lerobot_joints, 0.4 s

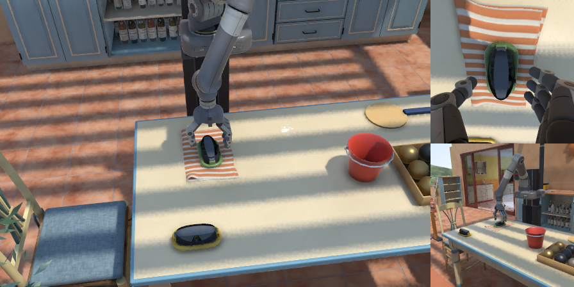R joints -29 48 -38 128 -100 -33 31, 466 -40 78, 2 0 -100, -1 100 0, 106, tips 0 -66 176, 30 63 178, 0 63 178, -30 63 178. Torso joints 829. Camera 1703 -139 1203, -73 7 -68, 12 99 -2
{"j1.pos": -29.0, "j2.pos": 47.7, "j3.pos": -37.8, "j4.pos": 127.9, "j5.pos": -99.8, "j6.pos": -33.2, "j7.pos": 30.9, "grip.pos": 69, "thumb_x.pos": 0.0, "thumb_y.pos": -65.9, "thumb_z.pos": 175.7, "index_x.pos": 30.3, "index_y.pos": 63.0, "index_z.pos": 177.8, "middle_x.pos": 0.0, "middle_y.pos": 63.1, "middle_z.pos": 177.9, "ring_x.pos": -30.3, "ring_y.pos": 63.0, "ring_z.pos": 177.9, "t1.pos": 828.6}

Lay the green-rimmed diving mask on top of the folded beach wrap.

{"j1.pos": -37.6, "j2.pos": 40.6, "j3.pos": -47.3, "j4.pos": 128.9, "j5.pos": -111.0, "j6.pos": -39.8, "j7.pos": 45.1, "grip.pos": 70, "thumb_x.pos": 0.0, "thumb_y.pos": -65.9, "thumb_z.pos": 175.7, "index_x.pos": 30.3, "index_y.pos": 63.1, "index_z.pos": 177.6, "middle_x.pos": 0.0, "middle_y.pos": 63.5, "middle_z.pos": 177.8, "ring_x.pos": -30.3, "ring_y.pos": 64.0, "ring_z.pos": 177.7, "t1.pos": 828.5}
